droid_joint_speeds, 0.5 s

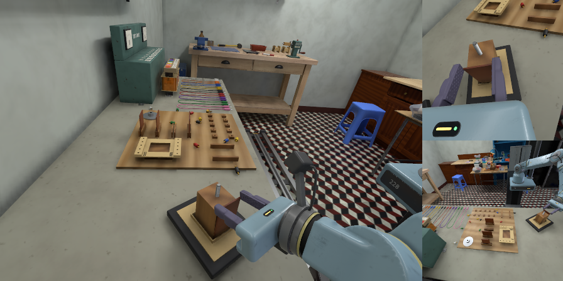R joints -45 64 -33 79 137 -63 148, 709 122 113, 54 -80 -27, -83 -56 -1, 48. Torso joints 501. Base. Camera 811 371 377, -11 -85 -51, -99 7 9

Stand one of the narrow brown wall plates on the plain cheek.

[0.00, 0.05, 0.00, -0.01, 0.00, 0.01, 0.03, 0.46, 0.000, 0.000, 0.000, 0.000]
